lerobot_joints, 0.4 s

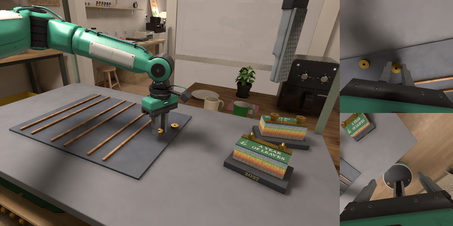R joints 118 27 -91 102 -63 96 -103, 498 -59 334, 0 0 -100, 0 -100 0, 110. L joints 97 64 -109 104 90 -76 -37, 556 385 41, 0 0 -100, -97 -22 0, 25. Torso joints 622. Base. Camera 269 -131 387, 48 76 -43, 86 -51 4
{"right_j1.pos": 118.2, "right_j2.pos": 27.0, "right_j3.pos": -90.5, "right_j4.pos": 102.4, "right_j5.pos": -62.8, "right_j6.pos": 96.4, "right_j7.pos": -103.1, "right_grip.pos": 100, "left_j1.pos": 96.9, "left_j2.pos": 63.7, "left_j3.pos": -109.4, "left_j4.pos": 104.2, "left_j5.pos": 89.6, "left_j6.pos": -76.5, "left_j7.pos": -37.0, "left_grip.pos": 23, "t1.pos": 621.5, "forward.pos": 0.0, "left.pos": 0.0, "turn_left.pos": 0.0}

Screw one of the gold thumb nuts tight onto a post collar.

{"right_j1.pos": 118.5, "right_j2.pos": 26.9, "right_j3.pos": -90.4, "right_j4.pos": 102.1, "right_j5.pos": -62.5, "right_j6.pos": 96.7, "right_j7.pos": -103.2, "right_grip.pos": 100, "left_j1.pos": 100.7, "left_j2.pos": 61.1, "left_j3.pos": -108.8, "left_j4.pos": 103.0, "left_j5.pos": 93.0, "left_j6.pos": -79.6, "left_j7.pos": -20.4, "left_grip.pos": 14, "t1.pos": 618.1, "forward.pos": 0.1, "left.pos": 0.0, "turn_left.pos": 0.0}
